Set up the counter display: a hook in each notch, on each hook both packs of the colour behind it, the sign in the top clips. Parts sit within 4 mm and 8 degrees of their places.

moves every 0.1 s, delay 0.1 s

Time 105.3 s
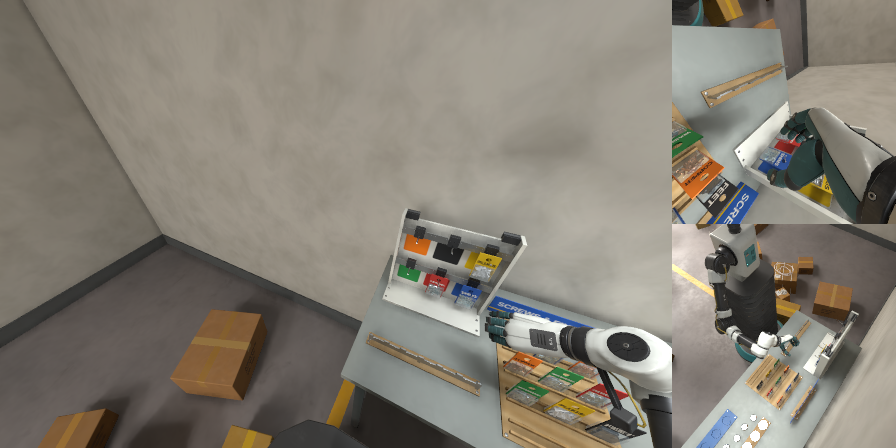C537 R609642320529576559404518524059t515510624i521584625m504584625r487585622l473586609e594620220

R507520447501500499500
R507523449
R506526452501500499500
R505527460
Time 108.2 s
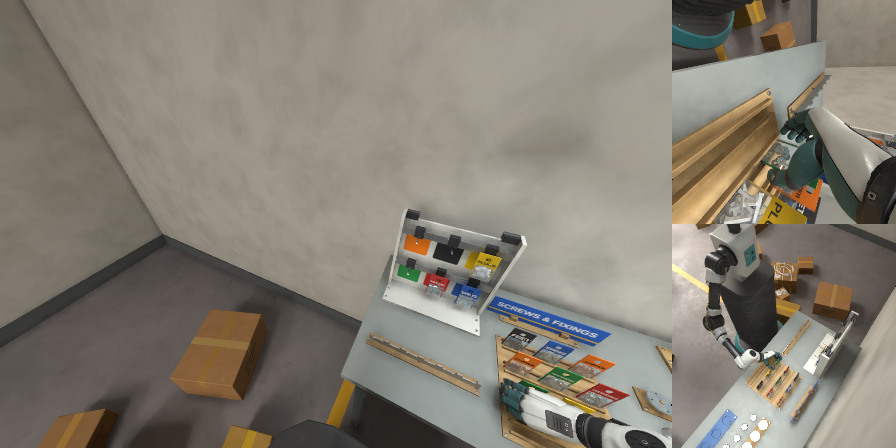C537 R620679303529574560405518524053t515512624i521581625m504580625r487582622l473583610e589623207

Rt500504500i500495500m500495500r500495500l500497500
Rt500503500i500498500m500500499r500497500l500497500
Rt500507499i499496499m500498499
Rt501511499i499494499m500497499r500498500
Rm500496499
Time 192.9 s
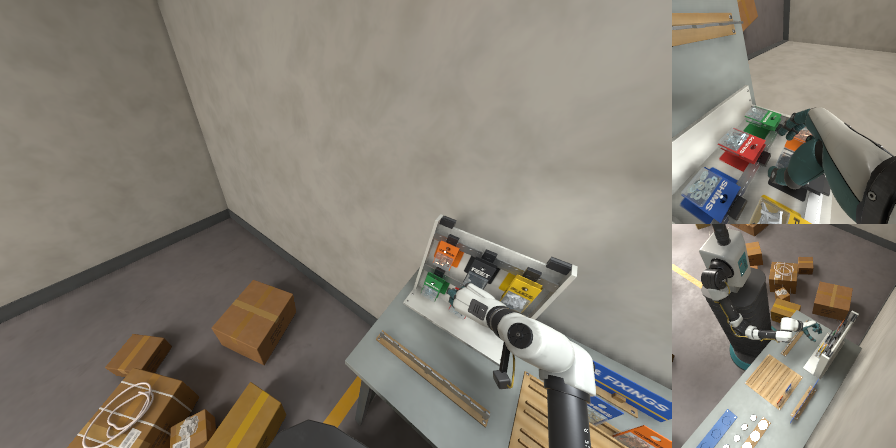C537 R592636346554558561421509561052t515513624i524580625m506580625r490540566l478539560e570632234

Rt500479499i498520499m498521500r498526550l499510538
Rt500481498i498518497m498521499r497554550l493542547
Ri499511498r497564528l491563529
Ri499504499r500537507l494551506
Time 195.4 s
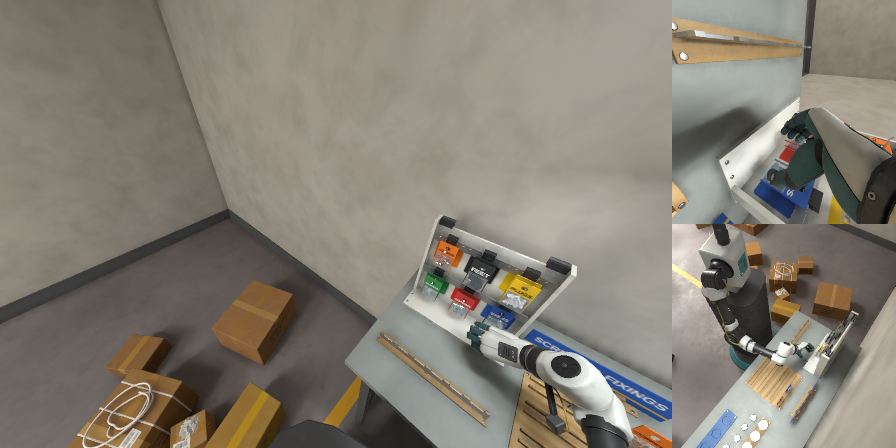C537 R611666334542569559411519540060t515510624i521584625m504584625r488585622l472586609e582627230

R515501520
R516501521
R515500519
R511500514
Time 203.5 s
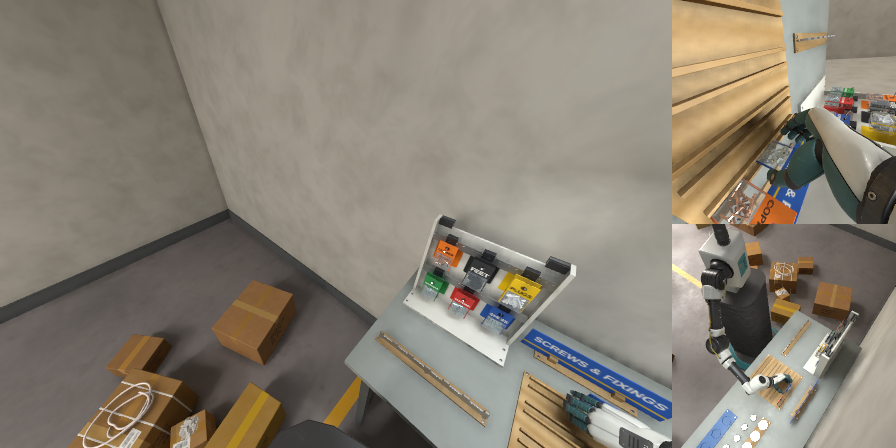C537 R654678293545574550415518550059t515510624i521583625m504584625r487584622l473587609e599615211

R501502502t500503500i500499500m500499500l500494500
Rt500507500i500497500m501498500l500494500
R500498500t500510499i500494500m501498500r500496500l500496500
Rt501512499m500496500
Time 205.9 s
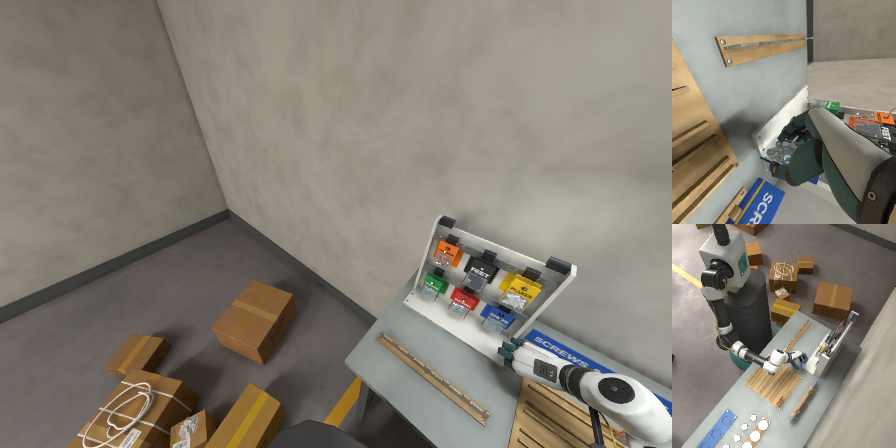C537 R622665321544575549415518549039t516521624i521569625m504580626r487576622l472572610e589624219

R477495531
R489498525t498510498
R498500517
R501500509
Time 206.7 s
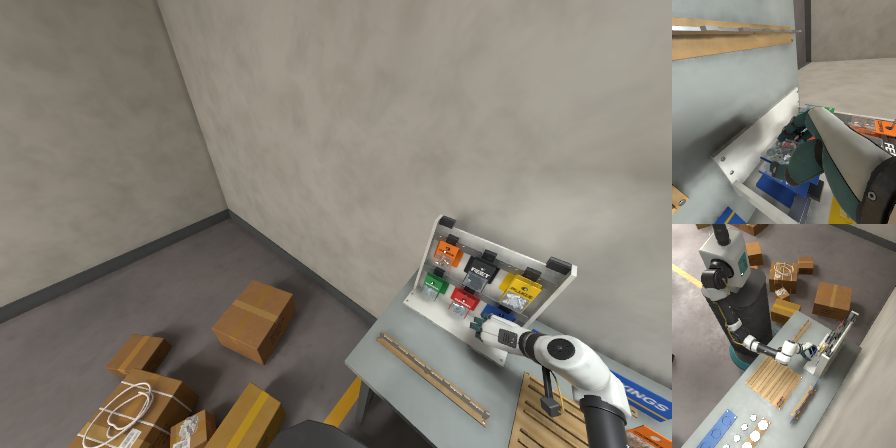C537 R612663336544575549415518549039t515521624i521569625m504580626r487576622l472572610e583626232

hold
R498498499
hold
hold
hold
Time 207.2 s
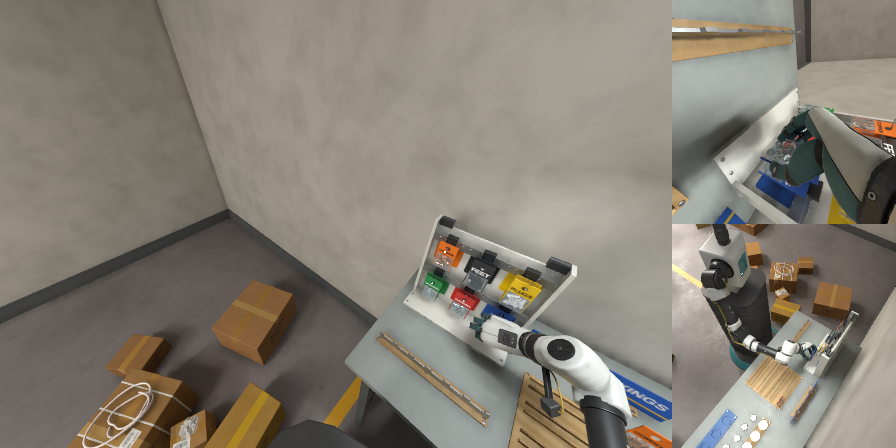C537 R612663336544575550415518549039t515521624i521569625m504580626r487576622l472572610e583626232

R504500503
R509502506
R511504510
R509505510
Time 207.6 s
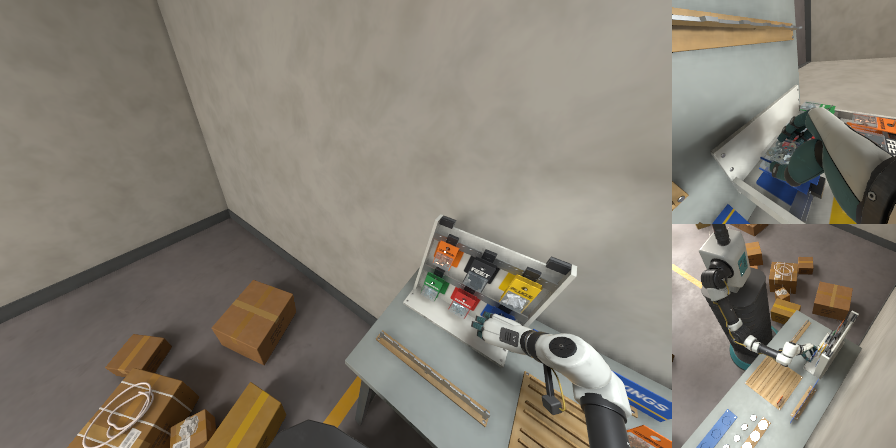C537 R616665338544575549415518549039t515521624i521569625m504580626r487576622l472572610e584625235

R506505509
R504505505
R501503502
hold
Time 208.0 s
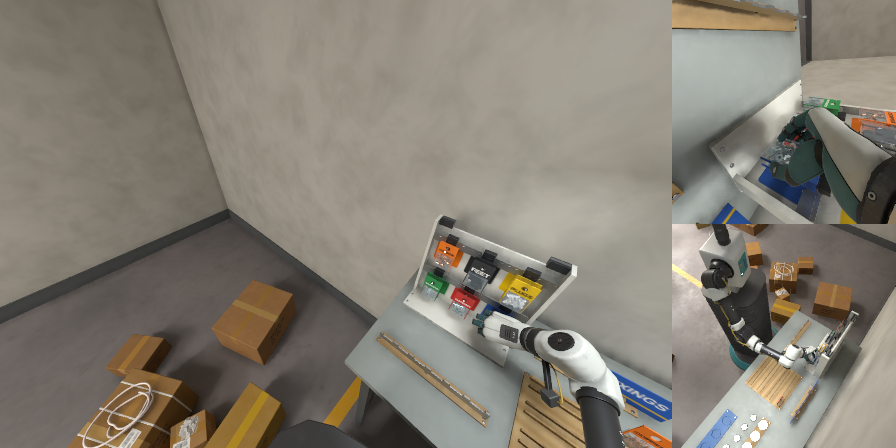C537 R618667341544575549415518549039t515521624i521569625m504580626r487576622l472572610e584624238

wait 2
Rt499505499m501495499r500499500
R499499500t500499500m500499500r500499500
Rt500498500i500502500m500502500r500502500l500502500
Rt500496500i500505500m500505500r500505500l500505500
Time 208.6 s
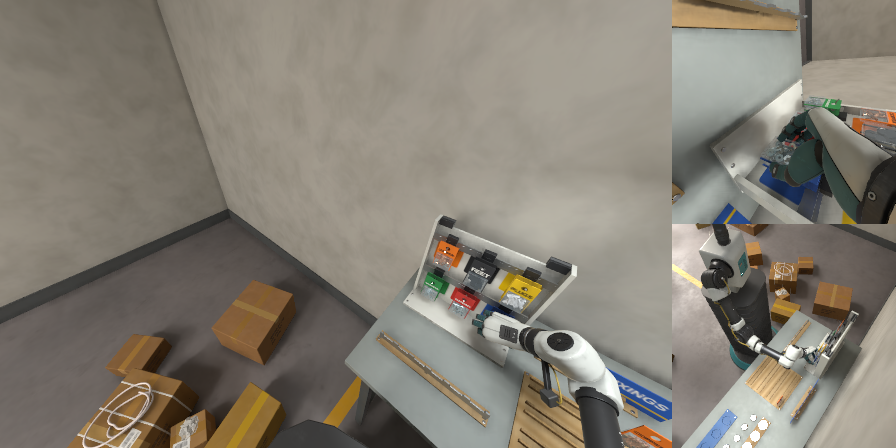C537 R618667341544575550415518549041t515519624i521569625m504581626r487576622l472572610e584624239

Rt500492500i500512501m500508500r500508500l500512500
Rt500493500i500511500m500505499r500505500
Ri500508500m500499499
R499498499m500495500
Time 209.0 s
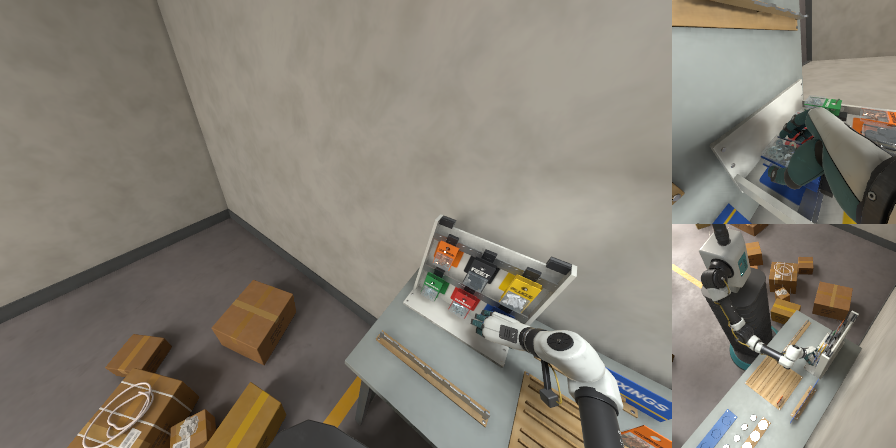C537 R618668341544575549415518549055t515513624i521579625m504587626r487583622l472583610e584624239

hold
hold
R494497492t500499500i500502500m500501500r500501500l500502500
R490495484
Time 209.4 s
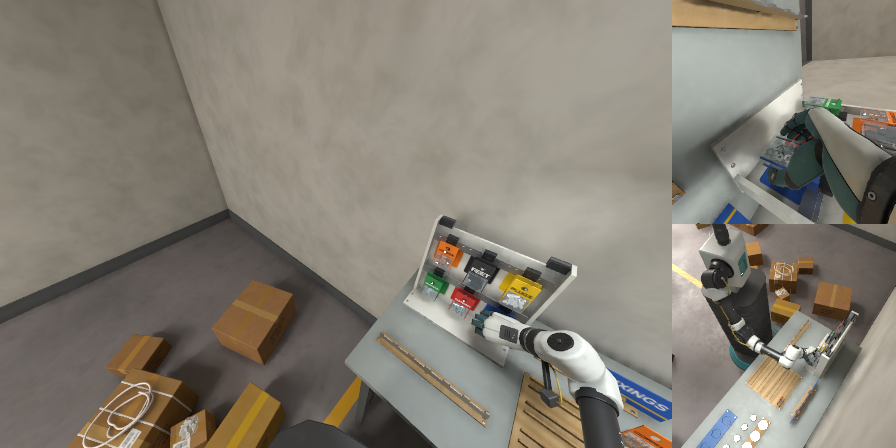C537 R618668341544575549415518549056t515511624i521582625m504583626r487583622l472584610e584624239

R492493472
R500490463
R513490458
R525491457
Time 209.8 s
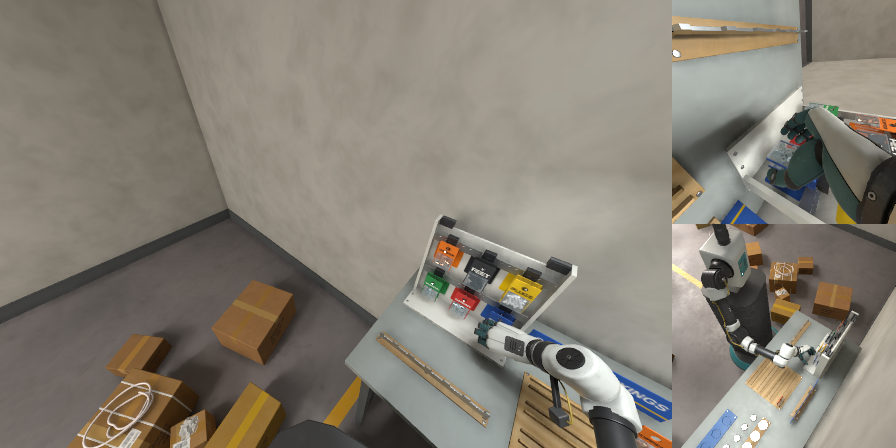C537 R616665330544575549415518549058t515510624i521584625m504584626r487584622l472587610e585626227

R530492458
R531492457
R531491458
R531491458
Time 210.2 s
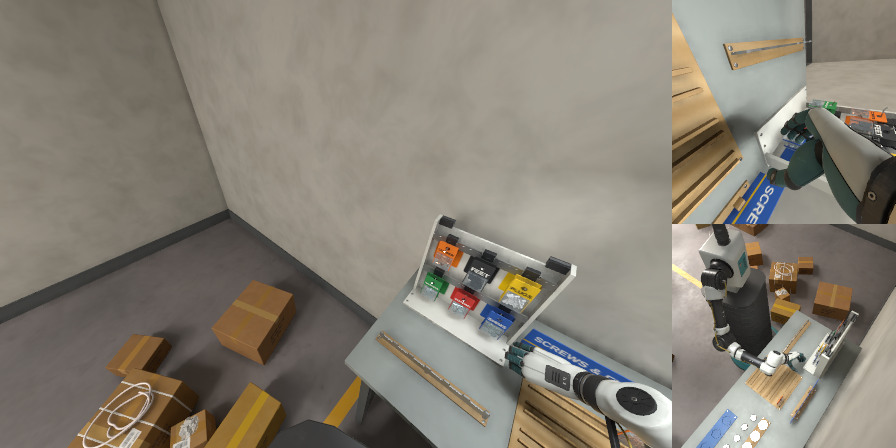C537 R629662310544575550414518549059t515510624i521584625m504584626r487584622l472587610e596617207

R531492458500501499500
R531492457
R531492457
R531492457
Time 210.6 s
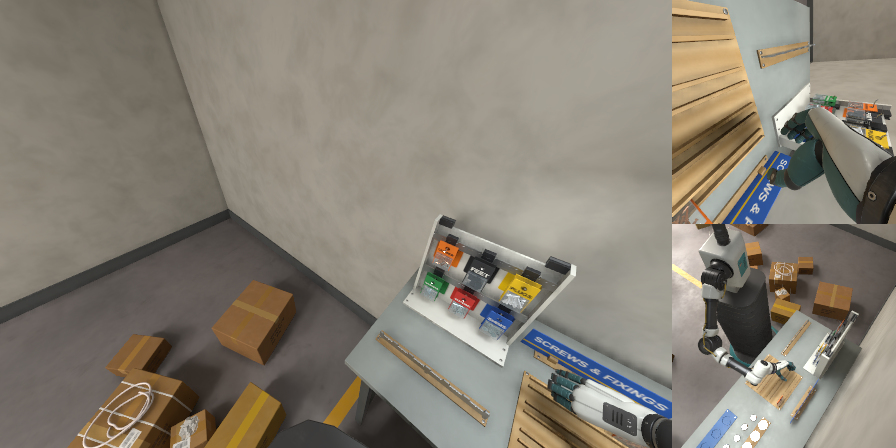C537 R640659295544575550415518549059t515510624i521584625m504584626r487584622l472587610e601609197

R530496459
R529501460
R525506466
R520509473
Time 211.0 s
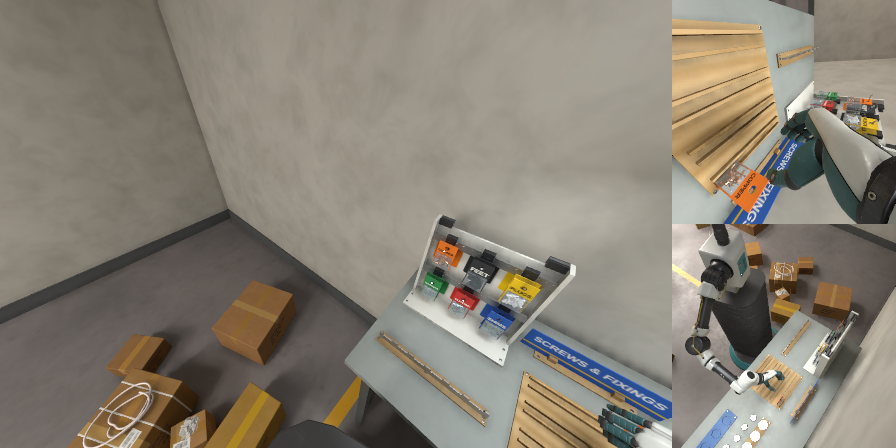C537 R655658276544575550415518549059t515510624i521584625m504584626r487584622l472587610e606597186

R513508482
R507506488
R503502494
hold
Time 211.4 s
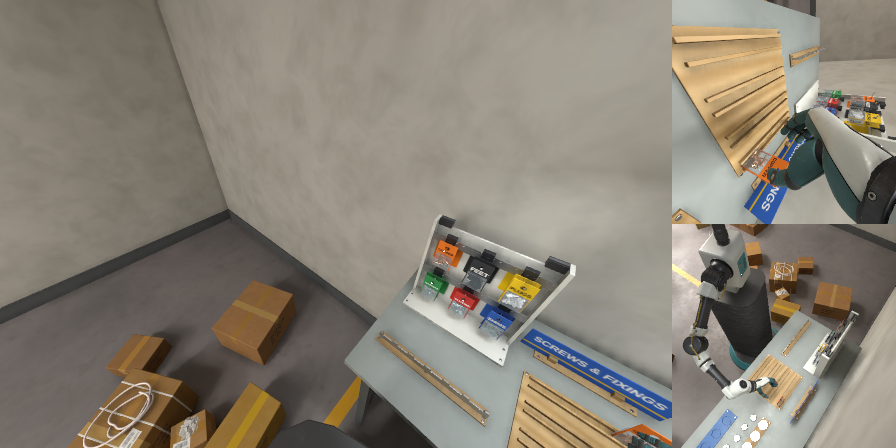C537 R660662269545575550415518549059t515510624i521584625m504584626r487584622l472586610e606597186

hold
R499499501
hold
hold
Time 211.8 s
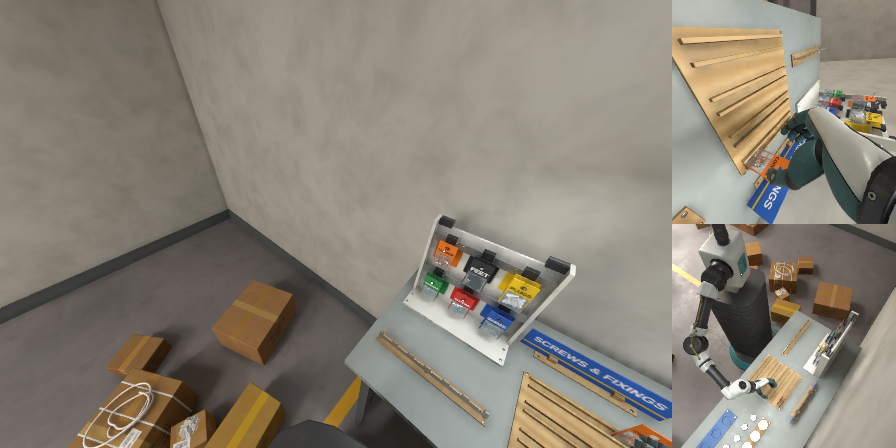C537 R660662269545575549415518550059t515510624i521584625m504584626r487584622l472587610e606597186

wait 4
R499498501
hold
hold
hold
R503505505
R508514510
R514524517
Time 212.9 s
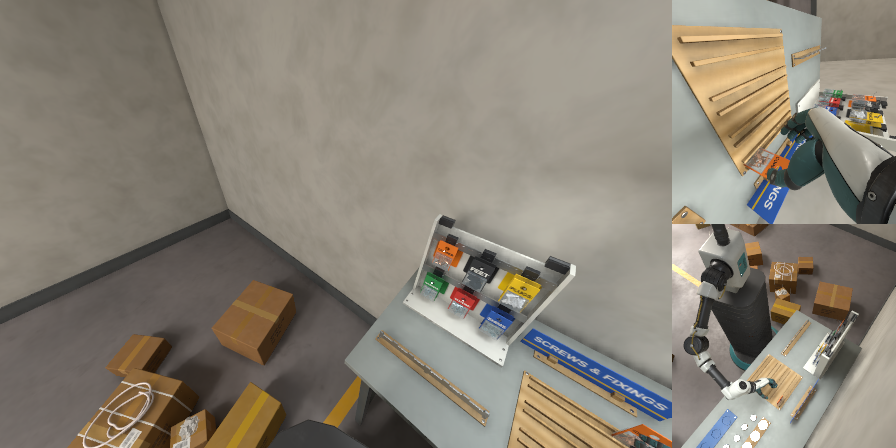C537 R662664270545575549415518549059t515510624i521584625m504584626r487584622l472586610e605601191

R518529521500500499500
R516528521
R512523517500500500500
R508515511
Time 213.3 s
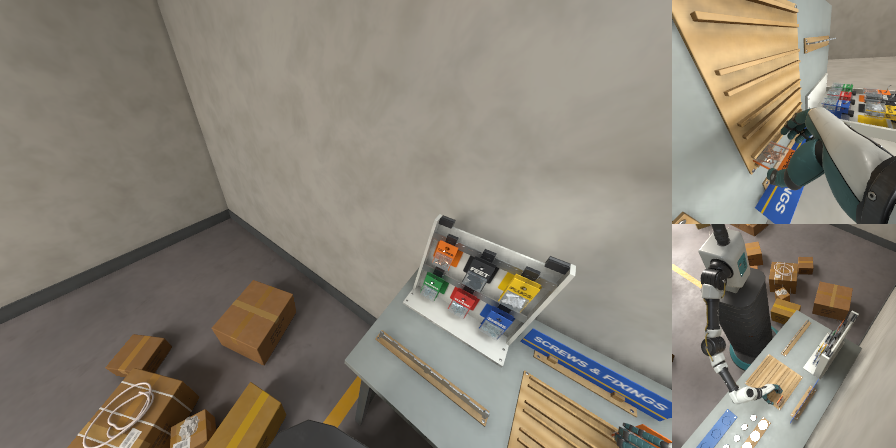C537 R668676277545574550415518549059t515510624i521584625m504584626r487584622l472586610e605609211

R504508507t500506500i500494500m500494499r500494500l500495500
Ri500489500m500489499r500489500l500489500
R499498500i500495500m500493500r500495500
Rt500504500i500495500m500496500r500495500l500498499
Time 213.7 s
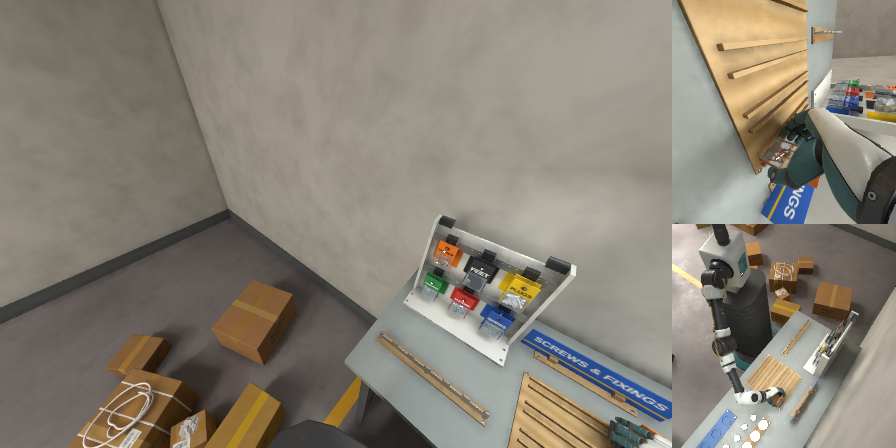C537 R670679280544574550415518549047t515515624i521577625m504577625r487576622l472578610e606608218

Rt500501500i501500500m500501500r500496500l500497500
Rt500505500i500498500m500499500
Rt500510499i500496499m500497499
Rt500511498i499495499m500496499
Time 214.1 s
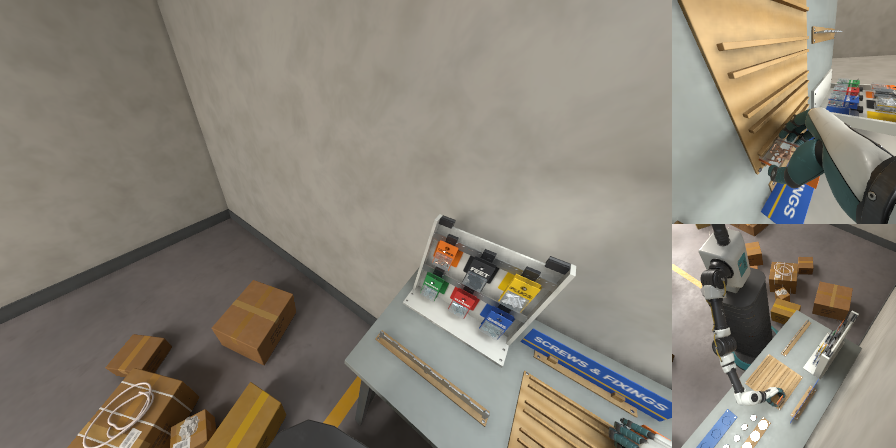C537 R671679280545574550415518549045t516516624i521575625m504578625r487573622l472574610e606608218

Rt500511498i500495499m500494499r500497499l500498500
Ri500496500m500492499l500497500
hold
hold
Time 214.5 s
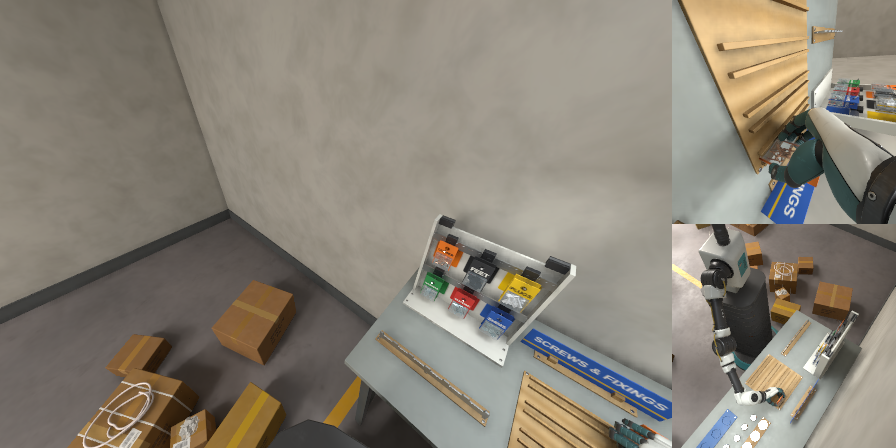C537 R671679280545574550415518549040t516518624i521569624m503578625r487573622l472572610e606608218

R497497499t499510499
hold
hold
hold
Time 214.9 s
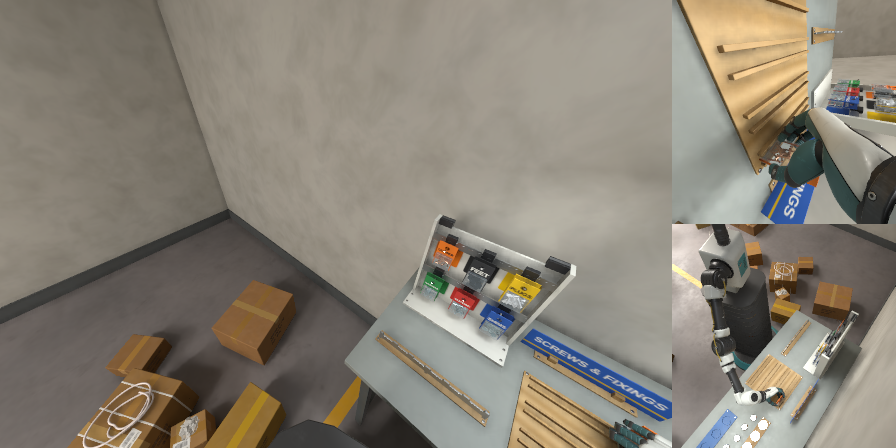C537 R670679280545574550415518549040t516518624i521568624m503577626r487573622l472571610e606608217

R498488500
R496478502
R488473508
R478473517
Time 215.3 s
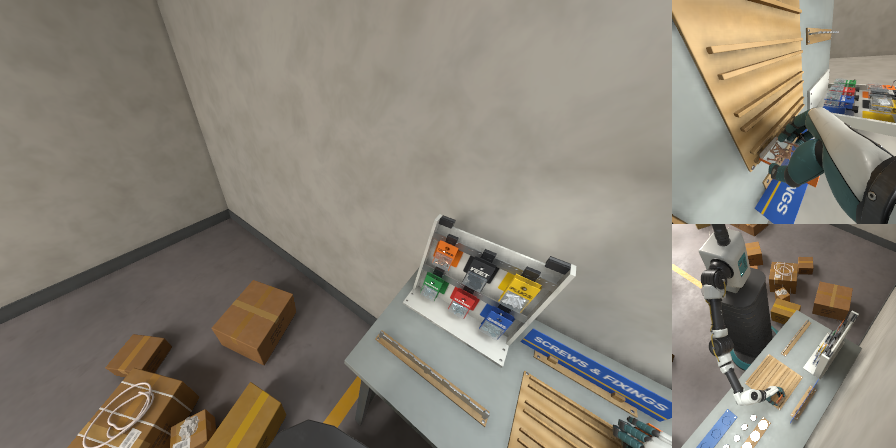C537 R670674280545574550415518549040t516518624i521568624m503577626r487573622l472571610e606608213

R466475526
R460477533
R456479536
R456479537t498510498m501493498
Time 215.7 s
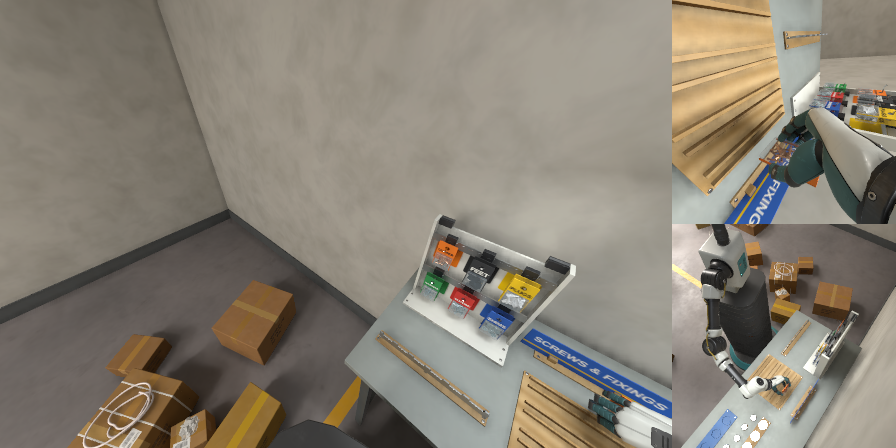C537 R654664294545574549415519550040t516518624i521568624m503577626r487573622l472571610e603610204

R457478536
R457478537500499501500
R457479536
R458479536
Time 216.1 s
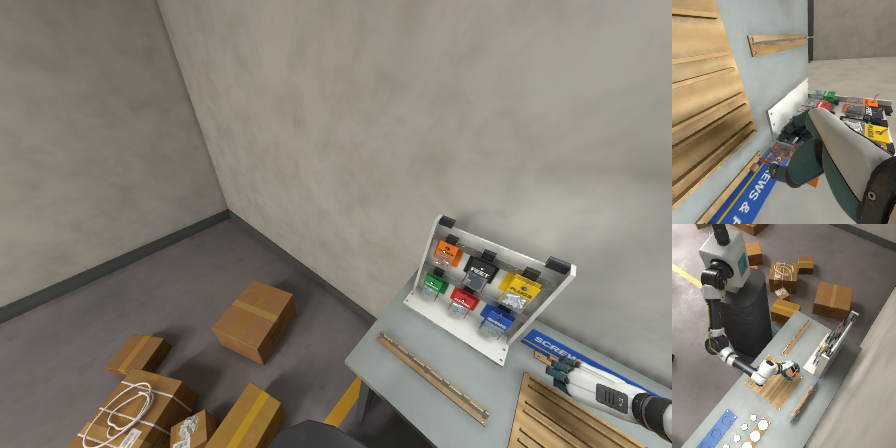C537 R639657307545575550415518549040t516518624i521568624m504577625r487573622l472571610e601613206

R457478536
R456477537
R456478537
R456479536
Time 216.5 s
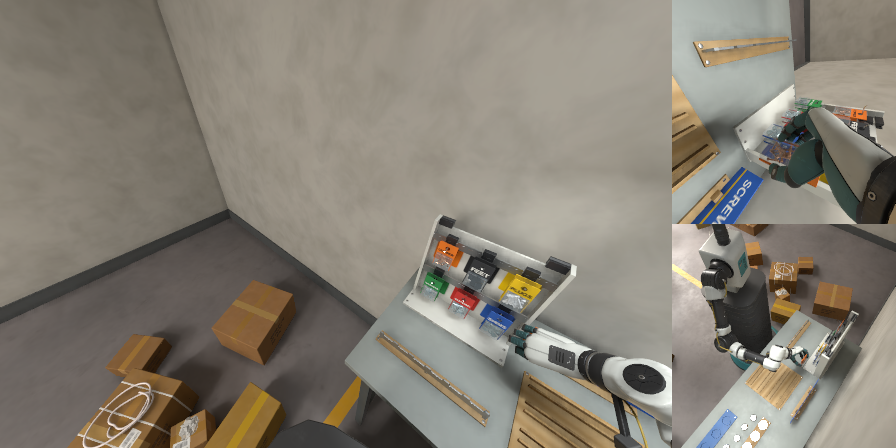C537 R622648321545575550415518549040t516518624i521568624m504577625r487573622l472571610e596619216

R457479536
R457479535
R457478536t497510499r501498500
R457478535
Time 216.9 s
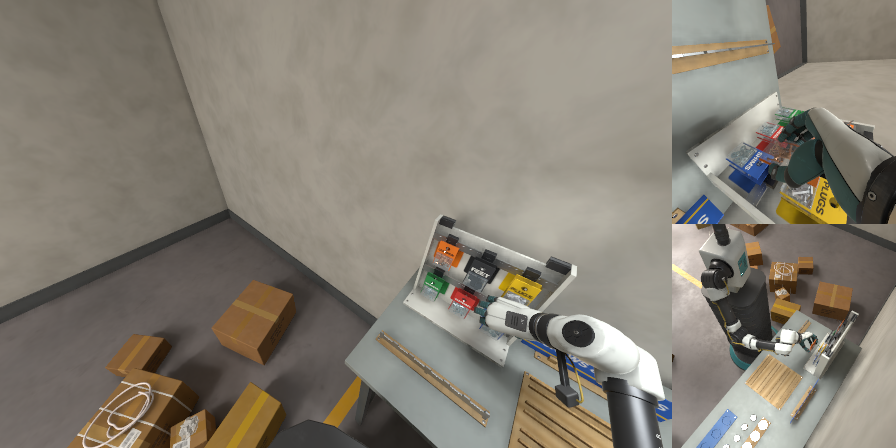C537 R602639338544575550415518549040t516518624i521568624m504577625r487573622l472571610e583625236

R457478535
R457479535
R457479535
R458479535
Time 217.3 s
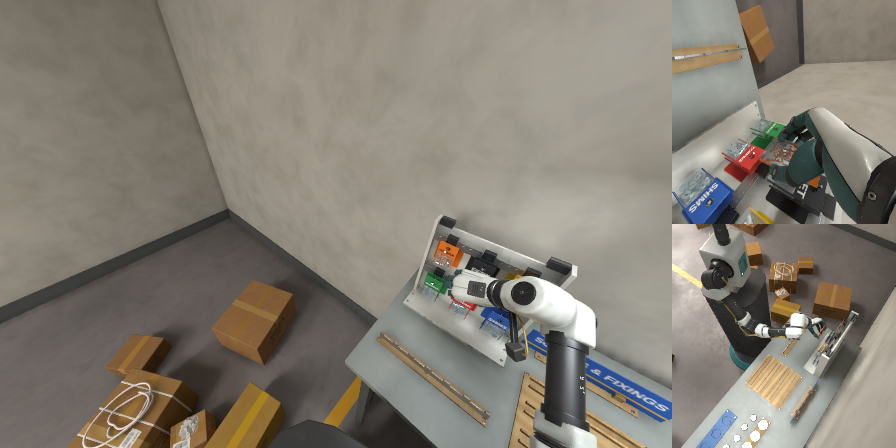C537 R587632351544575550415518549040t514517624i521568624m504577625r488573622l472571610e573625249

R465482534
R475487532
R487494525
R497498518
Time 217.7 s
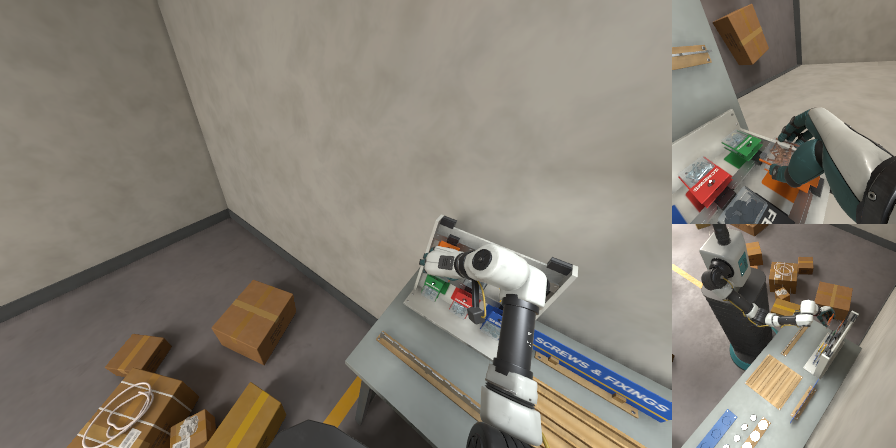C537 R575626366544575549415518549040t514517624i521568624m504577625r488573622l472571610e561620266

R500499510500500501500t500510498
hold
R498498500
hold
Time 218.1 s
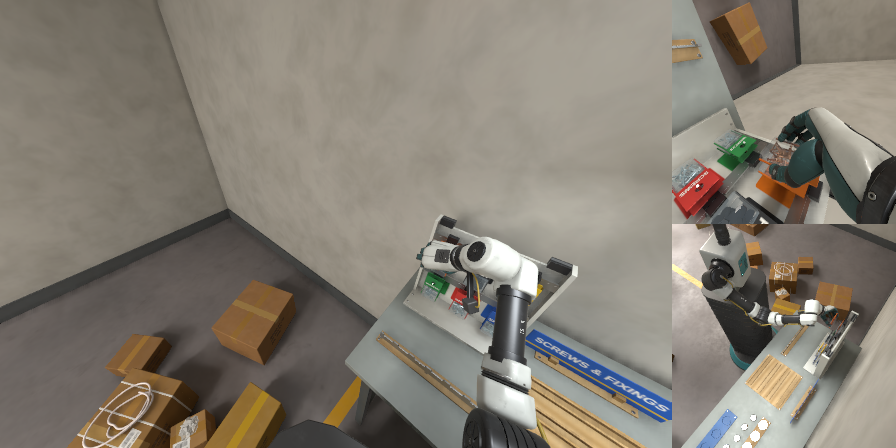C537 R575627369544575549415518549040t515517624i521568624m504577625r488573622l472571610e561618268

hold
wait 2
R500500499
hold
hold
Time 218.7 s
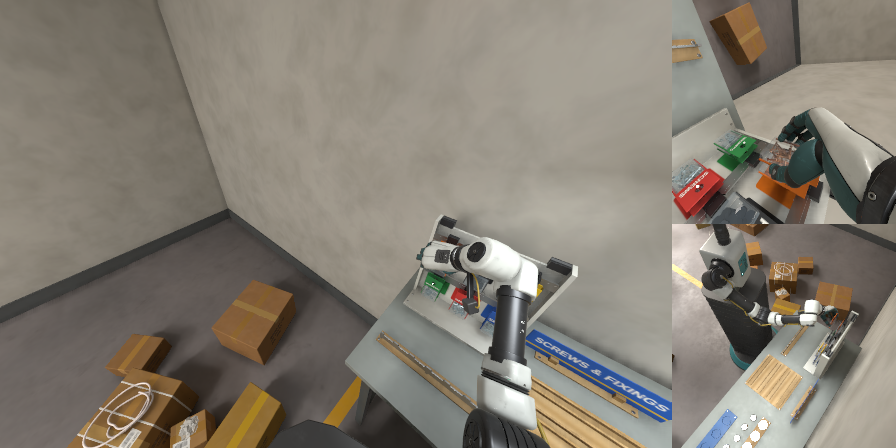C537 R575627369544575549415517549040t515517624i521568624m504577625r488573622l472571610e561618268

hold
R503501503
R507503508501500499500
R510505511
R510505511
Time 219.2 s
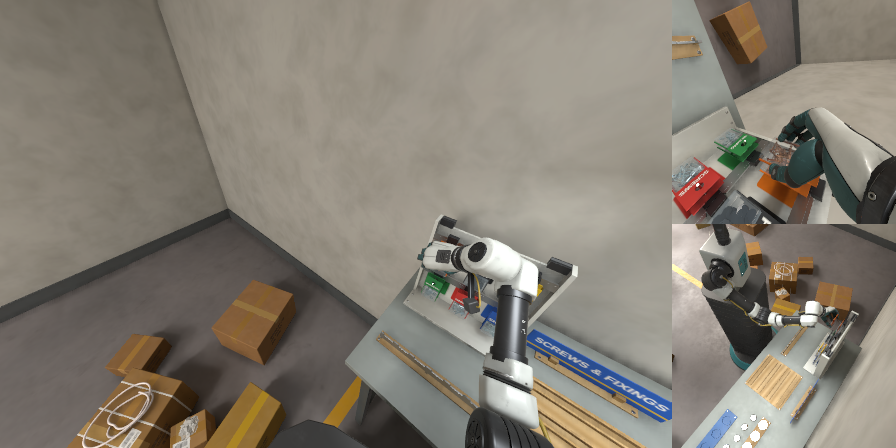C537 R578628371544575550415517549040t515517624i521568624m504577625r488573622l472571610e563617269

R508505508
R504505505
R500502502
hold
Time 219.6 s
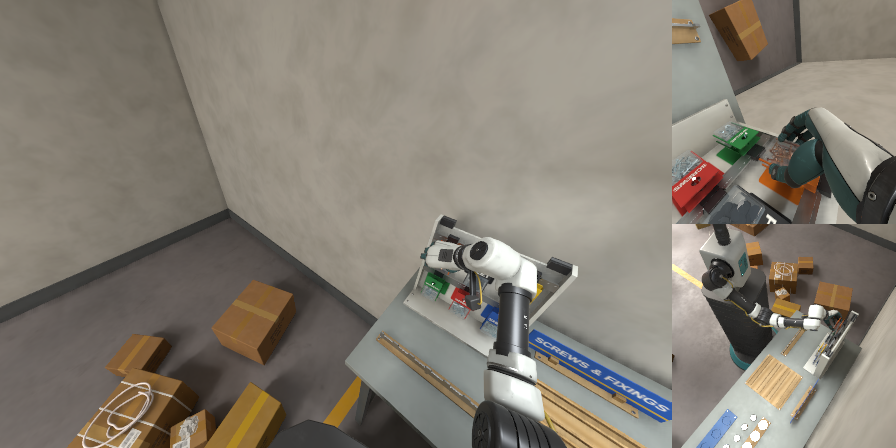C537 R581631374544575550415518549040t515518624i521568624m504577625r488573622l472571610e565615270

R498499499
hold
hold
R499500500t500505500m500496499r500499500
Rt501500500m500499500r500499500
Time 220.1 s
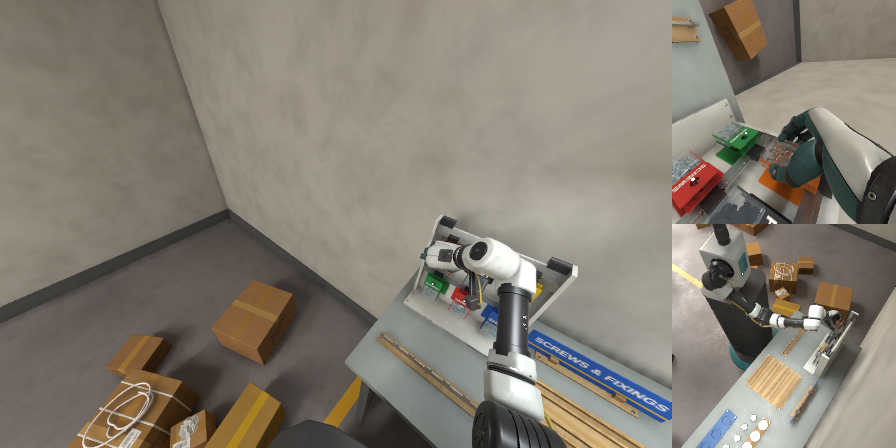C537 R581631374544575550415518549040t515517624i521568624m504577625r488573622l472571610e565615270

R499500499t500498500i500502500m500502500r500502500l500502500
Rt500496500i500505500m500505500r500505500l500505500
Rt500494500i500511501m500508500r500511500l500512500
Rt500496500i500511501m500505500r500509500l501510500
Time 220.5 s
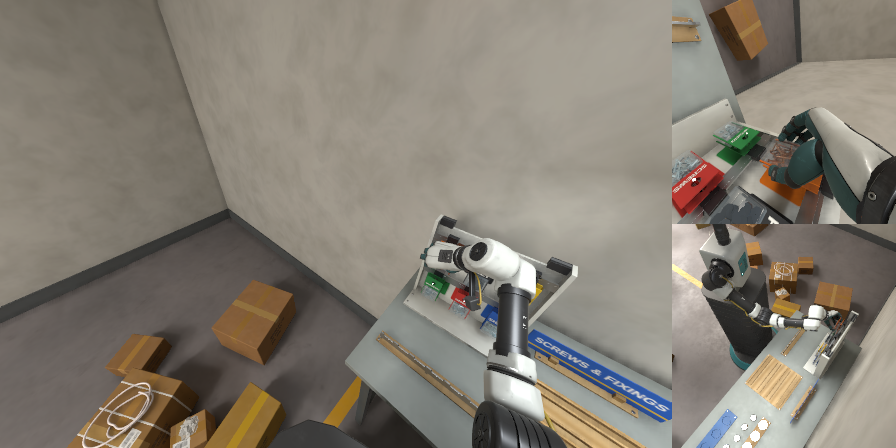C537 R581632374544575550415518549047t515514624i521571625m504581626r488576622l472575610e565615270

Rm500501500r500505499l500508499
Ri500504500m500498500
hold
R498497500
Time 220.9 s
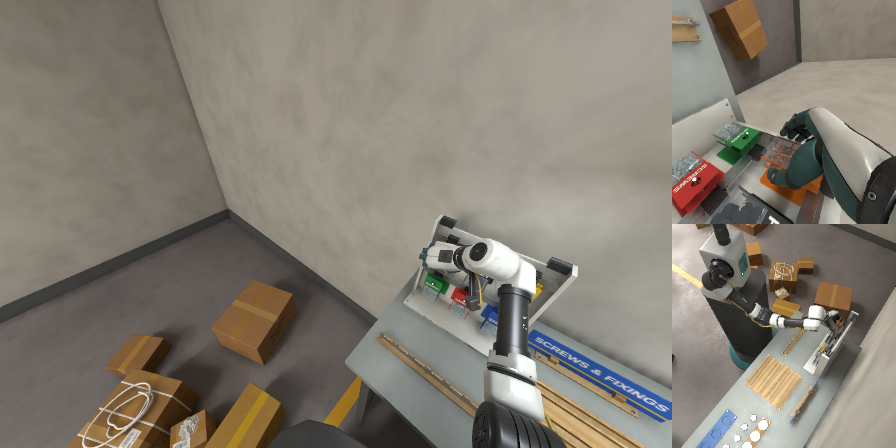C537 R581632374544575550415518549056t515511624i521581625m504583626r488583621l472585609e565615270

hold
hold
hold
R493497493
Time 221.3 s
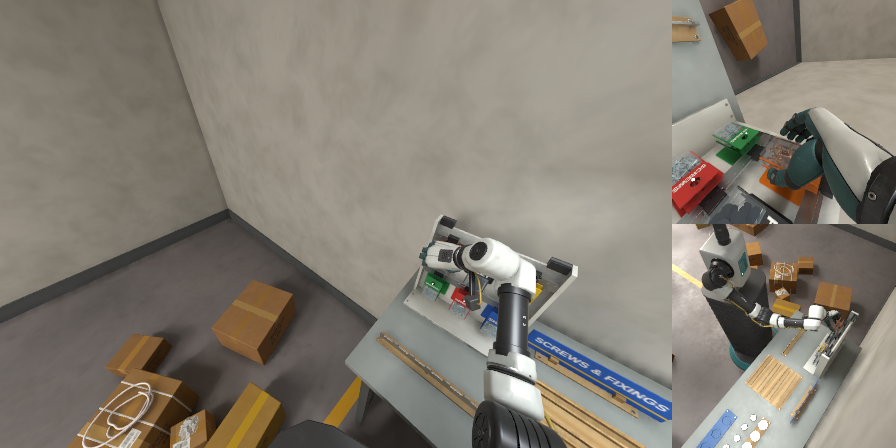C537 R581631374544575550415518549056t515511624i521582625m504582626r488583621l472585609e565615270

R487496486
R483496480
R482495479
R486496483
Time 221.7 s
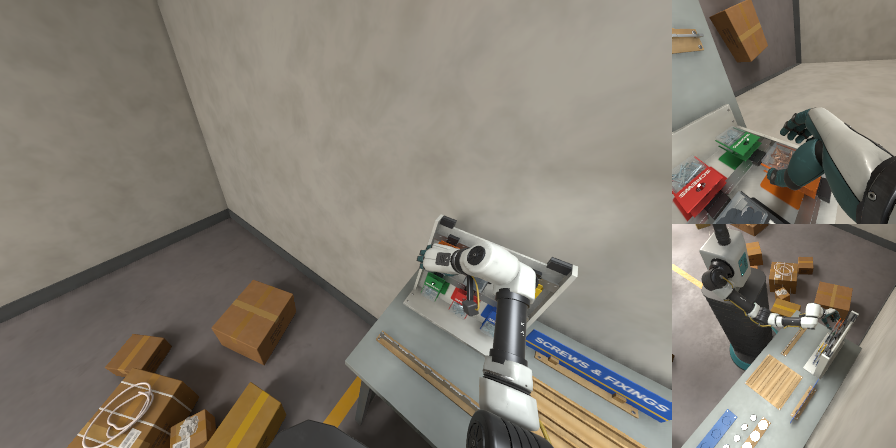C537 R576630368544574550415518549056t515511624i521582625m504582626r488583621l472585609e560620265

R490497490
R495498496
hold
R499498499
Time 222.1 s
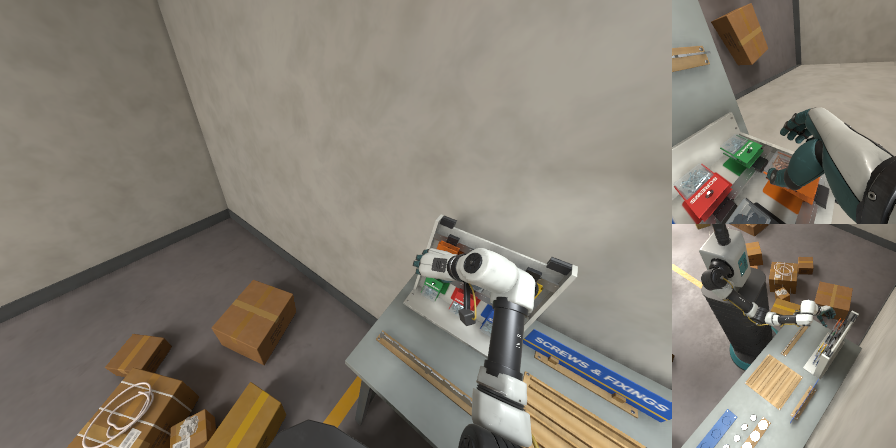C537 R573630365544574550415518549056t515511624i521582625m504582626r488583621l472585609e558622264

hold
hold
Ri500502500
Rt500495501i501507501m501504500r500493499l501498500
Rt500487501i502516501m501512501r500477490l503484499
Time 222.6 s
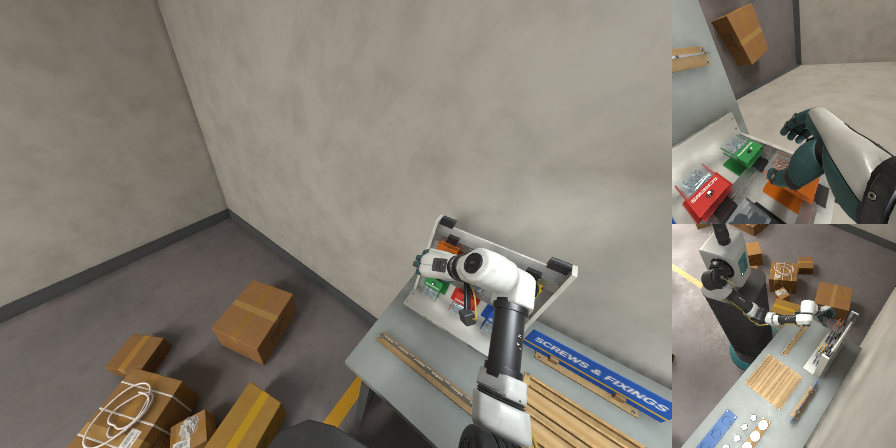C537 R573630365544575550415518549057t515511624i521583625m504583626r488583621l472585609e558622264

Rt500481499i502517500m502519500r502460468l506460484
Rt500483498i502515498m502519499r502466452l506457462
Rt500489498i501508498r502482461l504474455
Rl501493470
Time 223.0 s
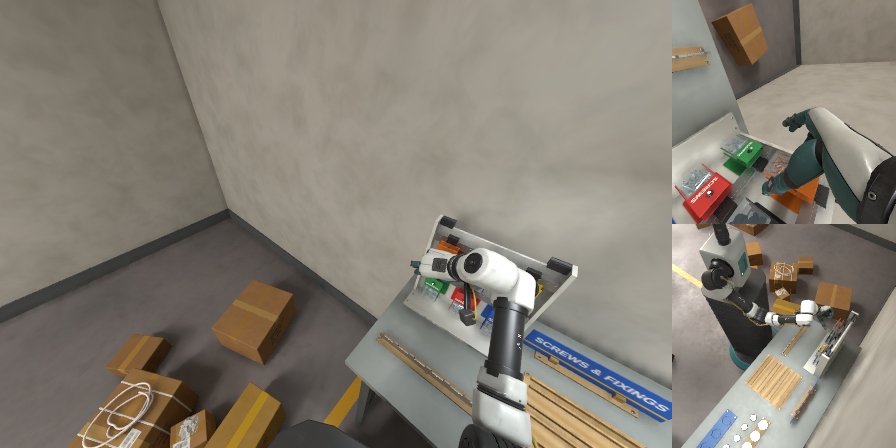C537 R573630365544575550415518549096t515489623i524604625m506604625r490540575l479538574e558622264

Rr500500496l500501487
Rr500500498
R499497498502500500500t500511501i500488501m500487500r500500496l500501497
R501493494508499500500
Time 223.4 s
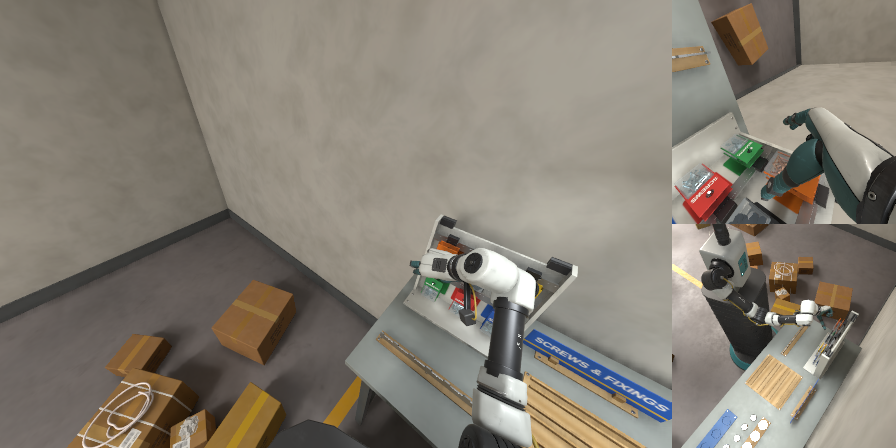C537 R573629364544574551415517549096t515490624i524602625m506603625r490540569l479539561e558622263

R503488488514498500500t500514501i500488500m500488500
R504483484519498500500t500512500i500490499m500488500
R504478482521498499500t500513500i500489500m500488500
R505473481522498498500t500512500i500488500m500488500
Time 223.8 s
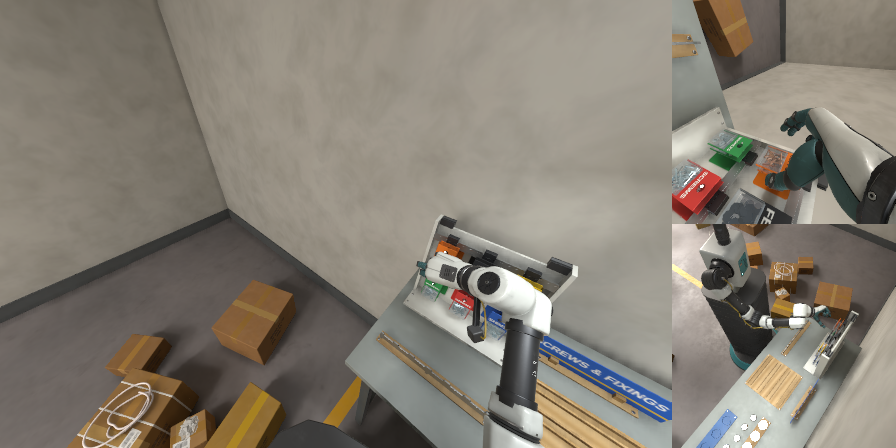C537 R575624360543562566414507550067t515505624i524588625m506588625r490540567l478539559e560627255

R506470481522498498500t500511500i500487500m500488500
R506467481522499498500t500510500i500488500m500488500
R507465481522500498500t500509500i500488500m500488500
R509462481522500498500t500509500i500495500m500495500
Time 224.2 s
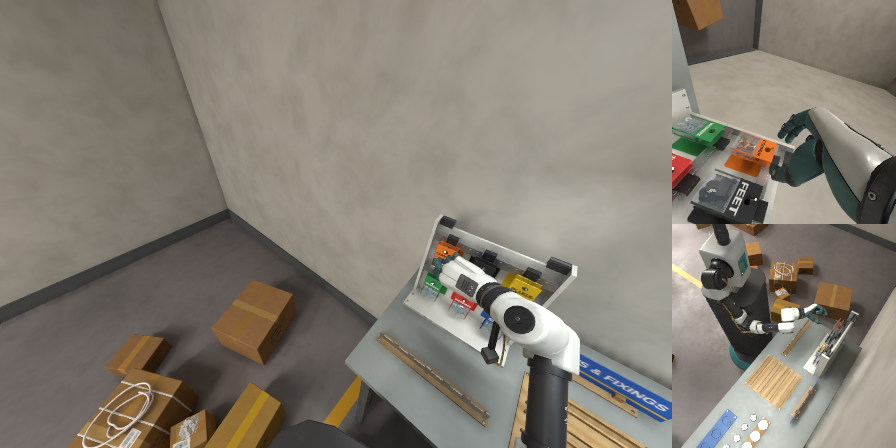C537 R577611353542538582413494548038t515519624i524572625m506572625r490540567l478539559e564632242

R513459481522501498500t500503500i500496500m500496500
R517457481522503498500t500503500
R521457481522505500500
R525457481521507501500t501507498i500496499m500497499r500501498l501500499
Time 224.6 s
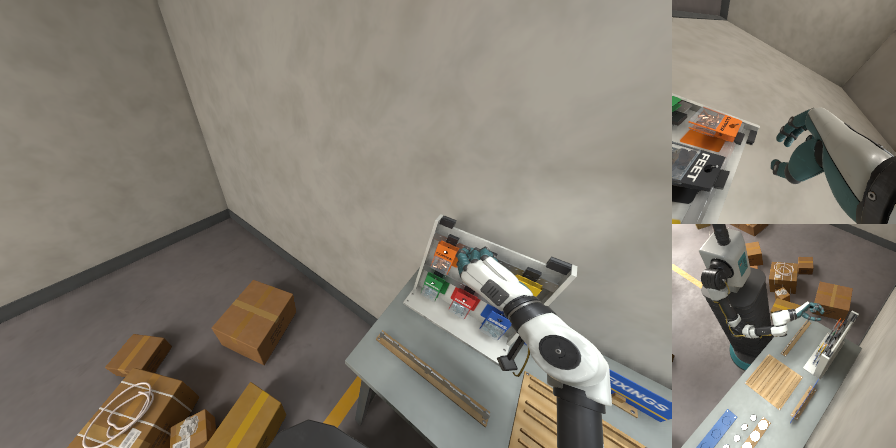C537 R585591345546508589414479546027t515525625i524567625m506567625r490540567l478539559e572632228

R531458481520509503500t500502500i500499500m500499500r500500499l501500500
R536462482519511505500t500505499i500497499m500497499r500500498l501500499
R541466482517513507500t500499500i500501500m500500501r500500501l500500501
R545471483515515508500t500499500i500502500m500501500
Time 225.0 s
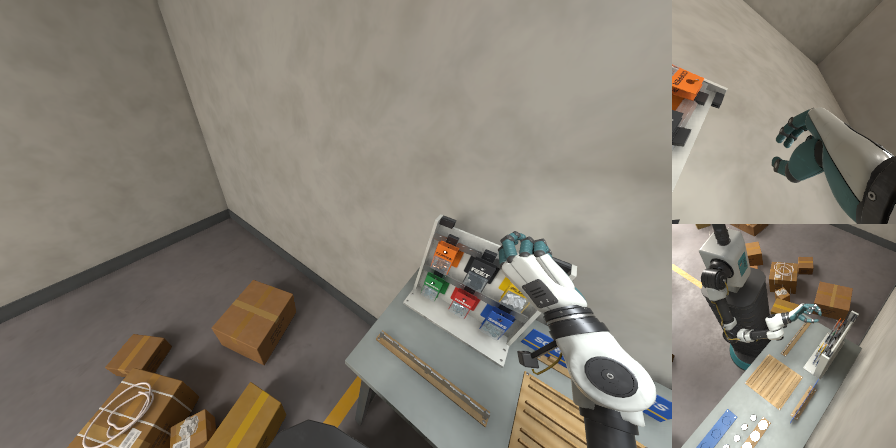C537 R600575337558489581423460550020t515529624i524564625m506564625r490540565l479539559e578630222

R549477484513516510500t500498501i500502501r500500501
R551485485511517511500
R546492488508515511500
R537498491505512510500e501499503
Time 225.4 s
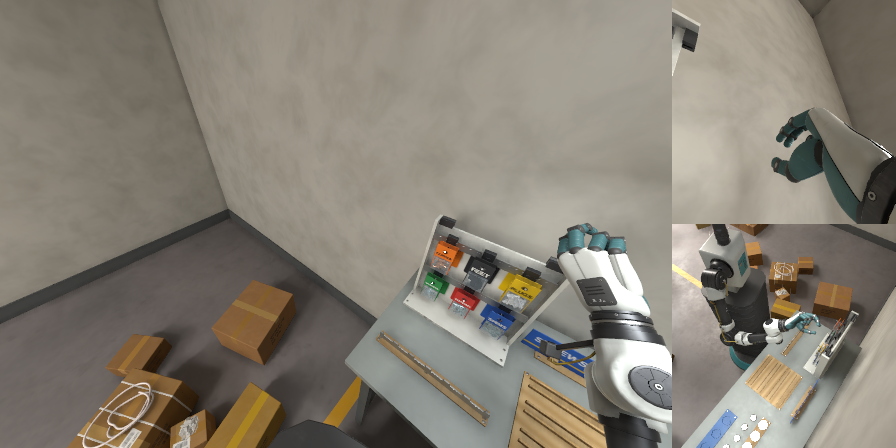C537 R621569330575488565441442557024t515527625i524566626m506566625r490540567l479539560e582628220

R531501493504510509500e491503509
R529502494503510510500e489505512
R533507494501511513500e493503511
R539514493500513516500e502498506
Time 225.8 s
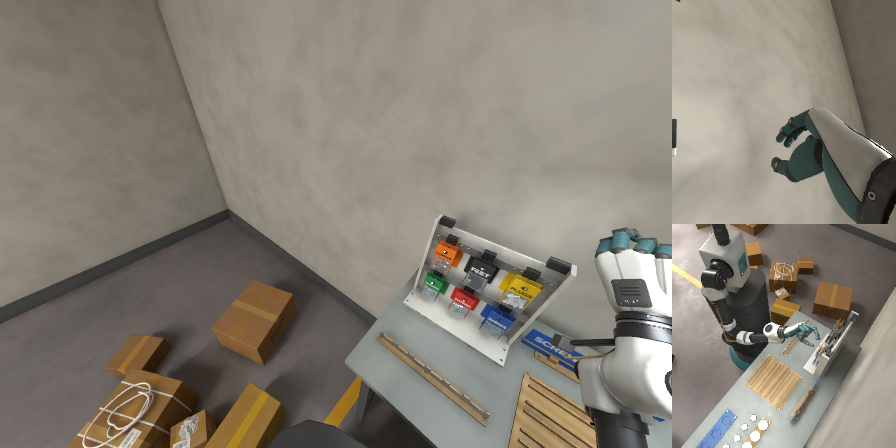C537 R633571326583495555456433560024t515527625i524566626m506566625r490540567l479539560e580629223

R542522493498513518500
R542527494498513518500
R538531496497511519500
R534534498496510519500
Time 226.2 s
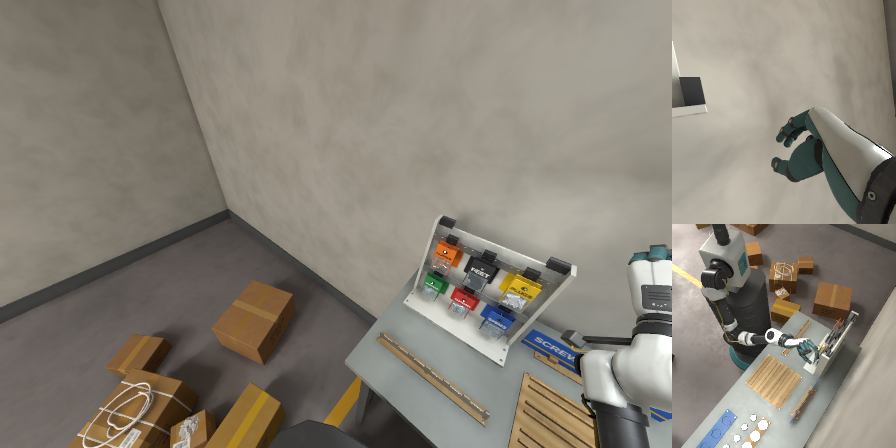C537 R653584323590522539489427568024t515527625i524566626m506566625r490540567l479539560e582628226

R529538500495508520500
R527542500494507521500
R524544501494506521500
R521546502494506520500
